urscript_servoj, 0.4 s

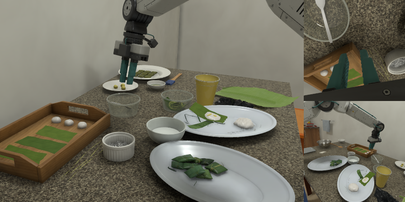R joints 33 53 60 14 70 70, 911 -403 152, 9 21 -97, -95 30 -2, 21. Camera 509 451 446, 32 -88 -36, -94 -35 3
servoj([0.5705, 0.9170, 1.0549, 0.2454, 1.2181, 1.2139])
rq_move(206)

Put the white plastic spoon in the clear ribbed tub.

servoj([0.5498, 0.7525, 1.2728, 0.1848, 1.1573, 1.2421])
